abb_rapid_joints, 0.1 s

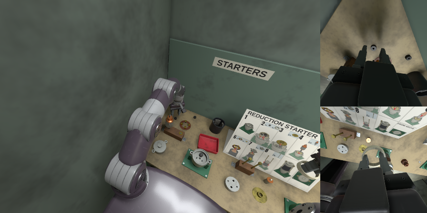R joints 31 24 11 91 0 54 -55, 429 -409 245, 1 0 -100, 41 -91 1, 33. L joints 4 58 14 64 0 45 36, 570 220 51, -1 0 -100, 64 -77 0, 39. Torso joints 771. Base. Camera 12 37 794, 57 32 -75, 48 -88 0
T_ROB_R: MoveAbsJ [31.0,24.2,10.9,90.5,0.1,53.7,-55.5], vmax, fine, tool0;
T_ROB_R: g_MoveTo 33.1;
T_ROB_L: MoveAbsJ [3.6,58.0,13.8,63.9,0.1,44.6,35.9], vmax, fine, tool0;
T_ROB_L: g_MoveTo 39.2;
Set_torso [771.2];
Set_base [0.0,0.0,0.0];

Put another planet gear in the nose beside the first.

T_ROB_R: MoveAbsJ [31.2,24.1,10.9,90.7,0.7,53.4,-56.1], vmax, fine, tool0;
T_ROB_R: g_MoveTo 72.7;
T_ROB_L: MoveAbsJ [3.5,59.5,14.0,63.0,0.1,43.9,36.0], vmax, fine, tool0;
Set_base [0.1,0.0,0.0];
